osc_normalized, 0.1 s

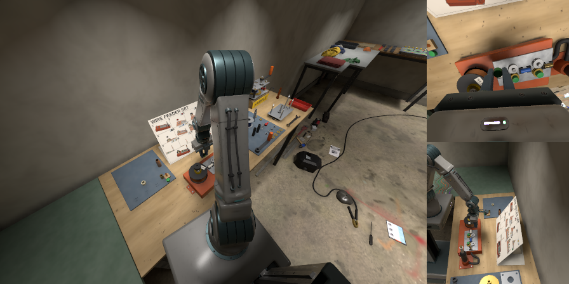R 436 -112 133, 0 0 -100, 3 -100 0, 19. Base. Camera -9 107 765, 57 -36 -73, -54 -84 0

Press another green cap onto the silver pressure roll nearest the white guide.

[-0.039, -0.072, -0.032, 0.004, -0.003, 0.054, 0.87, 0.000, 0.000, 0.000]
